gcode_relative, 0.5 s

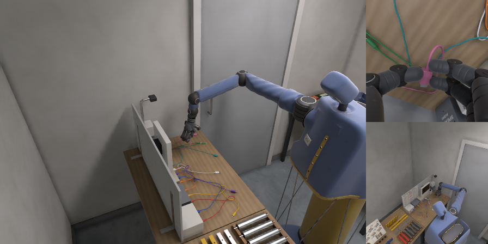R 730 -626 128, 16 -2 -99, 71 70 10, 8, tips 0 -17 159, 15 11 160, -15 15 161. Base. Camera 1004 971 1389, -12 -82 -56, -99 17 -3

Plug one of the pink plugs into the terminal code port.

G91 G1 X32.6 Y49.7 Z-16.4 A0.0 B-0.1 C30.7 S0.0
